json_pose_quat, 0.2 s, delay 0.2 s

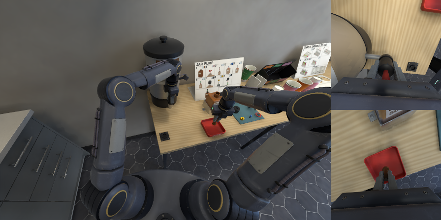R 470 -295 92, 0 0 -100, 0 -100 0, 11. L 566 -1 168, 0 1 -100, -94 -33 0, 36. Base. Camera 50 4 671, 64 4 -77, 6 -100 0
{"right": {"position": [0.470, -0.295, 0.092], "rotation": [0.001, 1.000, -0.001, -0.002], "gripper": 0.011}, "left": {"position": [0.566, -0.001, 0.168], "rotation": [0.003, -0.815, 0.579, 0.002], "gripper": 0.036}, "base": [0.000, 0.000, 0.000]}

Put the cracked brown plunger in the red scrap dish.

{"right": {"gripper": 0.000}, "left": {"position": [0.567, -0.003, 0.168], "rotation": [0.002, -0.566, 0.825, 0.001], "gripper": 0.000}}
